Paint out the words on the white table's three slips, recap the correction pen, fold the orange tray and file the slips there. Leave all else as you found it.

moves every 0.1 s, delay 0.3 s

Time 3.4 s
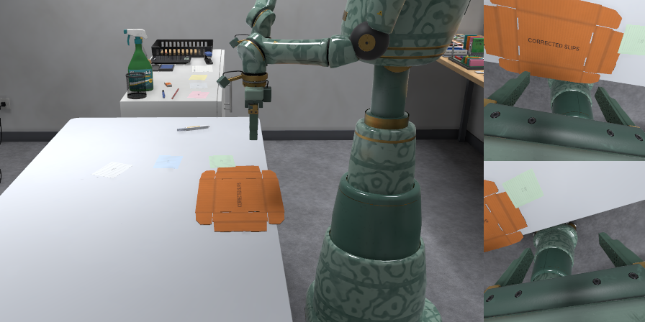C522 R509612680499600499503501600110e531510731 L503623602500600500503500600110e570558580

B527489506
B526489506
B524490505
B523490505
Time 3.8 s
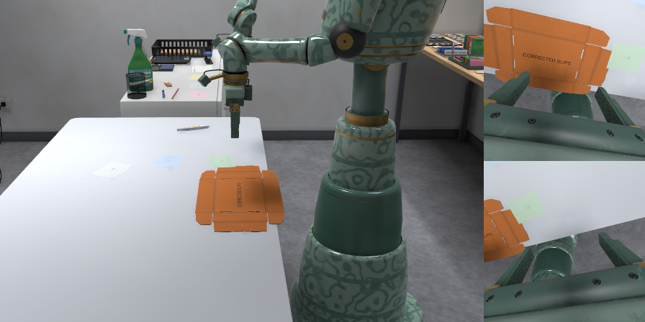C522 R495612684499600499501501600110e517510735 L491623606500600500501500600110e558558585

B521491505
B519492504
B517493503
B515494503
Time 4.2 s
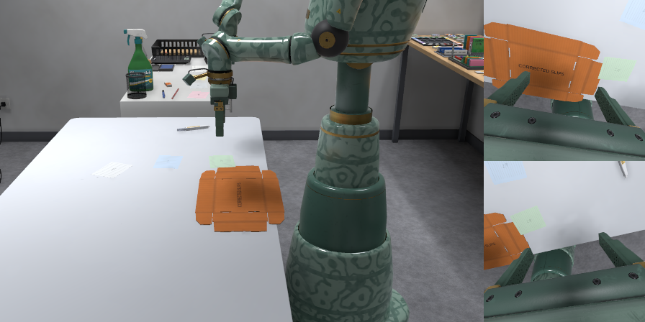C522 R484612687499600499500501600110e505510738 L481623609500600500499500600110e549558589

B513495503
B511496503
B508496502
B505497501
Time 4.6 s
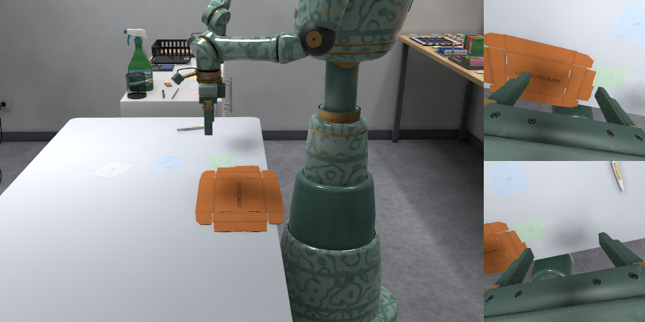C522 R476612689499600499499501600110e498510740 L474623611500600500498500600110e543558591

B503499501
hold
hold
hold
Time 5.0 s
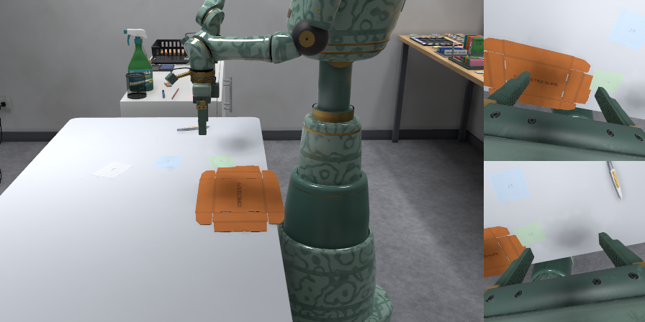C522 R473612690499600499498501600110e494510741 L471623612500600500498500600110e541558592

hold
hold
Le497499491
Le492498478
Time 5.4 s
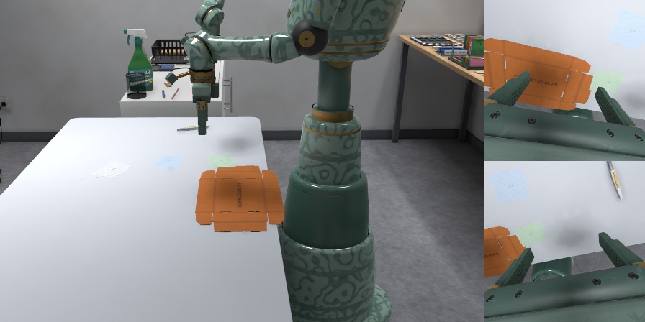C522 R473612690499600499498501600110e494510741 L471623611500600500497500600110e541558592

Le489496471
L500500500e487493470
Le485491471
Le484489473
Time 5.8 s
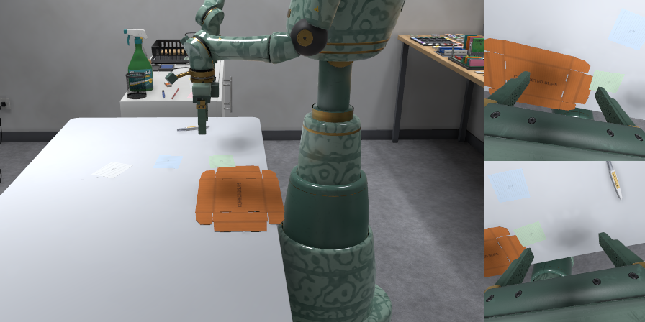C522 R473612690499600499498501600110e494510741 L471623612500600500497500600110e538557584

Le482487474
Le481485476
Le481484479
Le480482482
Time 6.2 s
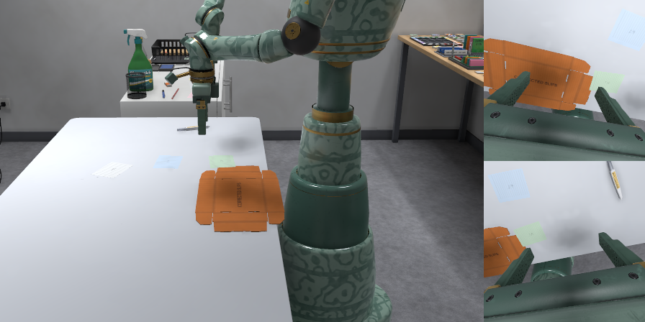C522 R473612690499600499498501600110e494510741 L471623612500600500497500600110e533554576

Le479481484
Le480481487
L497487496501506500500e483481484
L492470490500513500500e488481480
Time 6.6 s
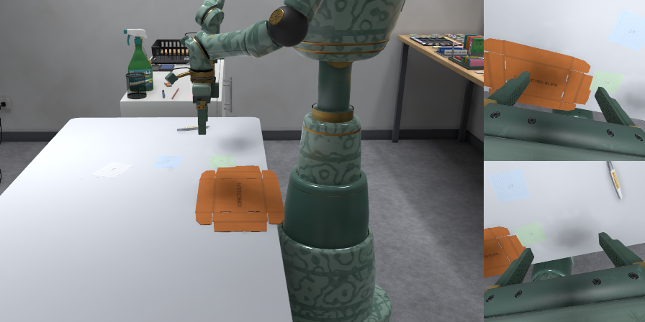C522 R473612690499600499498501600110e494510741 L471623612500600500497500600110e522545565

L490461487500517499500e491481480
L489458487500518499500
L488457487500518500500
L488459487500518500500
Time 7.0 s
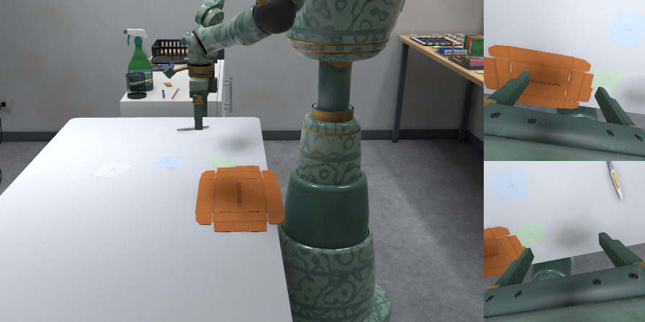C522 R473612690499600499498501600110e494510741 L469615609499600500510500600110e516536557

L488459487500518500500
L488458487500518499500
L489458486500518499500
L489458486500518500500
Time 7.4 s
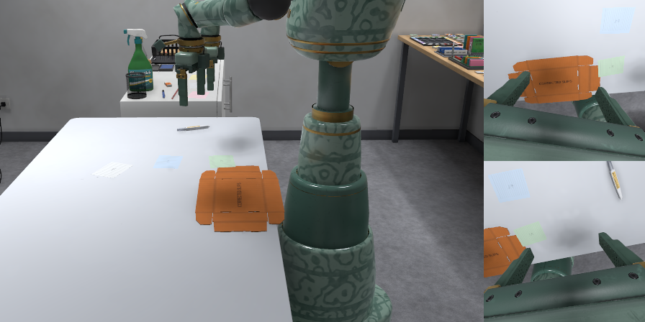C522 R473612690499600499498501600110e494510741 L464597603499600500536500593110e512528550

L489459487500518500500
L488460487499518500500
L488459487499518500500
L489459487500517499500
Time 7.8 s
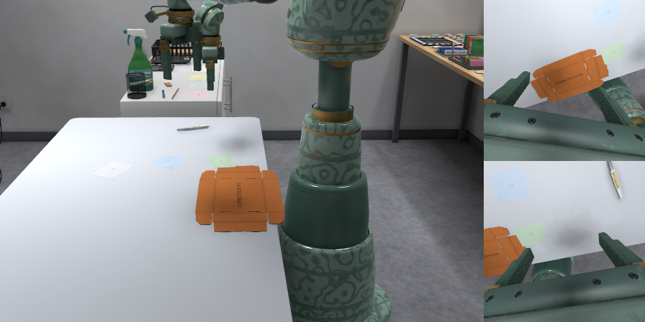C522 R473612690499600499498501600110e494510741 L459578597500600501560500580110e509518544

L489459487500517499500
L489459487500517500500
L489459487500518500500
L489460487499518500500
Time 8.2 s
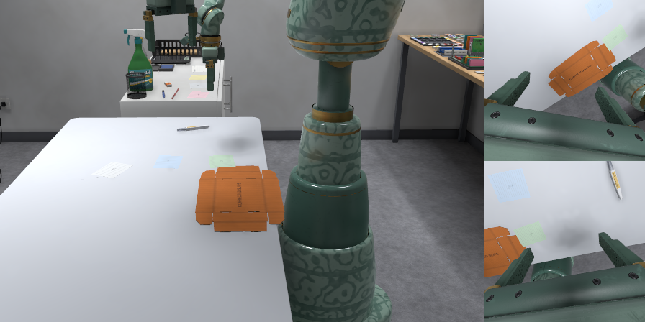C522 R473612690499600499498501600110e494510741 L454560592500600500580500560110e506508542

L492471490499512500500
hold
hold
L501500500500500500500
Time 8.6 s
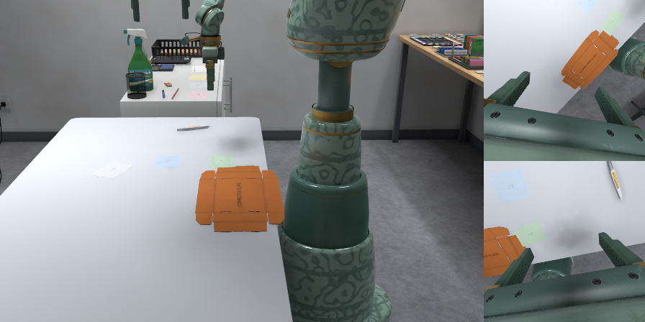C522 R473612690499600499498501600110e494510741 L449543586500600500593500537110e504500540

hold
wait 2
R501499497499503499500
R503498494497506498500
R505497490495510497500e500499501
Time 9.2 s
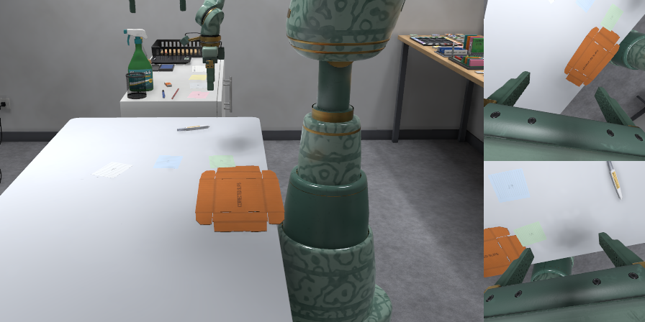C522 R473612690499600499498501600110e494510741 L449542585500600500593500536110e504500540

R506495486493514496500e500497502
R506493482491517495500e501498503
R506491479489521493500e501498504
R505488475487525491500e501498504
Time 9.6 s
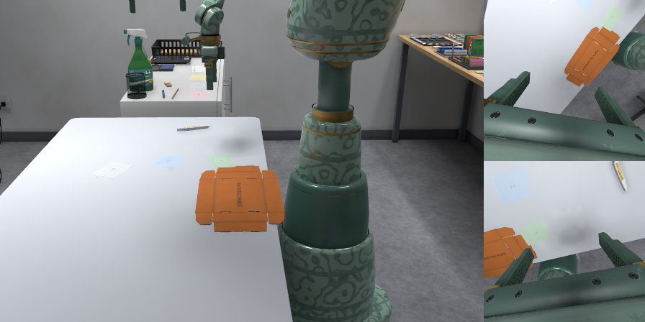C522 R474611686503600494510506599110e494510741 L449542585500600500593500536110e504500540

R504484472486529490500e502498506
R502481469486532488500e502498505
R499477466484535485500e502499505
R495472465483539482500e502498506
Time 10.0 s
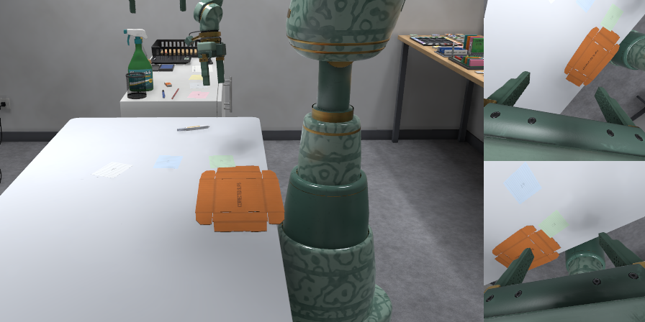C522 R476607676508596474544520587110e495509743 L449542585500600500593500536110e504500540

R491467466482541479500e503498507
R485463467481543476500e503498507
R479460470480545473500e503498507
R473457474478547470500e504498509
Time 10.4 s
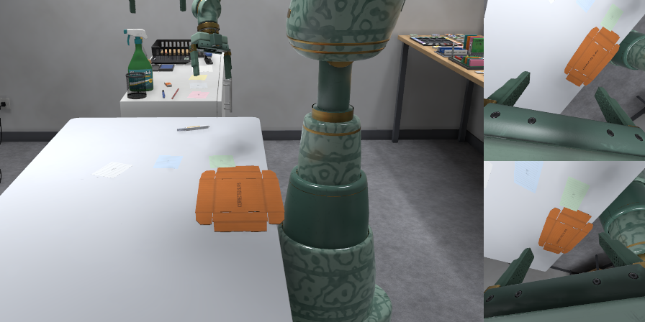C522 R475596661508584447588519544110e496508745 L449542585500600500593500536110e504500540

R467454479477549466500e504498509
R461454487475549463500e505498509
R458456495474548462500
R455459504472548459500
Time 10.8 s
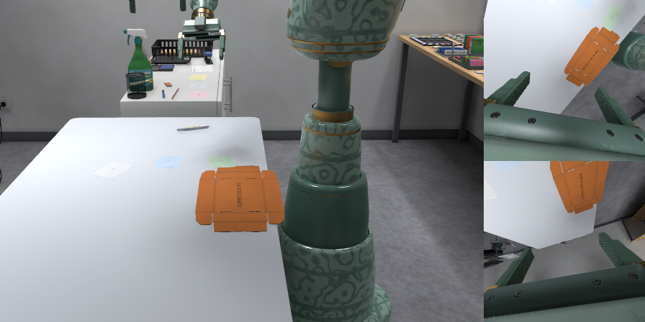C522 R464578649493562422595480475110e497506748 L449542585500600500593500536110e504500540

R454464512470548458500
R455469520469548457500
R457474528469546458500e504495509
R461478533470544462500e502493507
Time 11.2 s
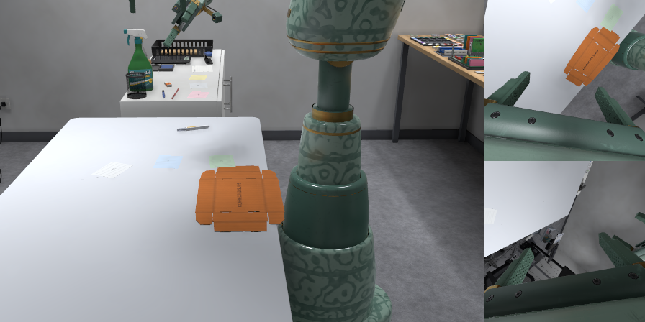C522 R445559649463541417531421447110e499505752 L449542585500600500593500536110e504500540

R465480536473542467500e501489507
R471481539477540471500e500485506
R477484541481538474500e500483506
R485486540484535476500e501482507
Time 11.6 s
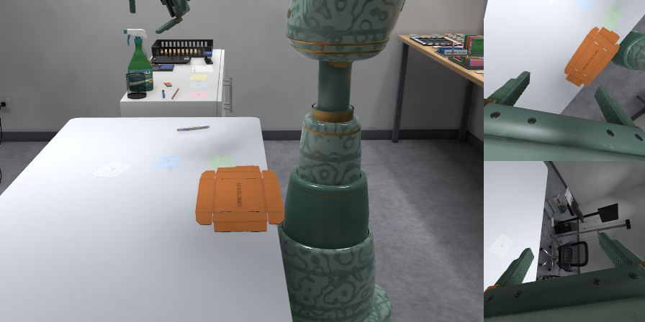C522 R429549660436537432459409489110e500503754 L449542585500600500593500536110e504500540

R494490539486533477500e500482505
R501495537489531478500e500483504
R507499536492528479500
R512502534495524479500
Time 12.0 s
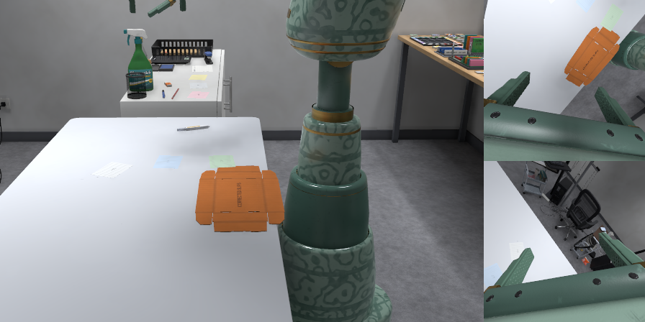C522 R418542679422551464438441552110e500494758 L449542585500600500593500536110e504500540

R516504531497520479500
R518505528499516480500
R520505524500512481500e503494504
R521504521499510482500
